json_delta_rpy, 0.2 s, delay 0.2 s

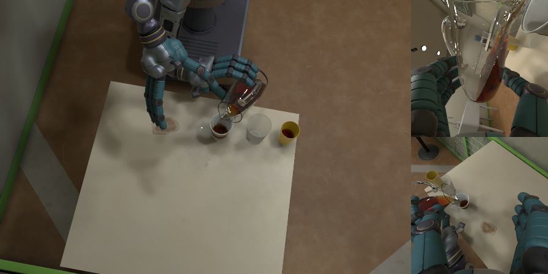R 848 82 286, 46 49 -74, 73 -68 0, 202, tips 0 -119 232, 37 116 235, 0 116 235, -37 116 235. L 686 293 150, 14 99 6, 28 2 -96, 110, tips 0 73 232, 37 -60 235, 0 -65 234, -37 -62 234. Camera 1476 202 1701, -34 -2 -94, -17 98 4

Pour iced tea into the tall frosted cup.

{"left": {"grip": 0.47}}
